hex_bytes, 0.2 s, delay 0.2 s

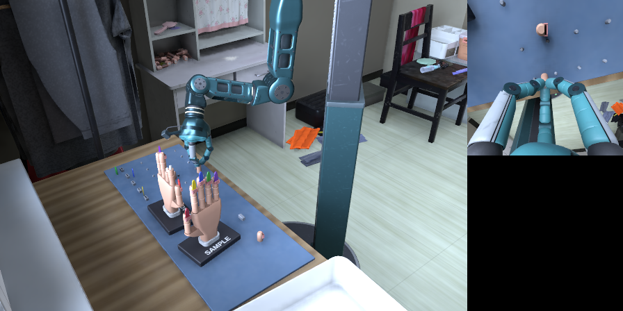R -144 730 1133, 1 100 0, 20 0 98, 3, tips 0 -9 152, 8 5 152, -9 5 152. Base. Camera 783, -2 53 85, 100 4 0

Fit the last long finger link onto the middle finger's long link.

71C72467F7FA805752FFF800800800800800800800800800800800800
